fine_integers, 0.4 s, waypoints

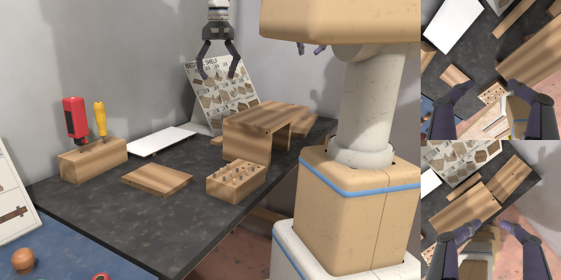R 405 -93 330, 37 0 -93, 0 -100 0, 34, tips 0 -26 146, 0 25 146. L 401 202 269, -2 0 -100, 1 -100 0, 62, tips 0 40 146, 0 -39 146. Base. Camera -531 459 430, 91 -23 -36, -24 -97 0
40461,-9281,33015,-30802,-41,-5979,3408,0,-2575,14555,0,2493,14622,40096,20206,26886,-31393,-93,330,6186,0,3979,14563,0,-3866,14645,0,0,0

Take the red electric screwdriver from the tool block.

40429,-9343,33036,-30791,-33,-5979,3387,0,-2591,14554,0,2530,14614,40060,20136,26928,-31388,-94,314,6231,0,3997,14563,0,-3903,14648,623,1658,-486
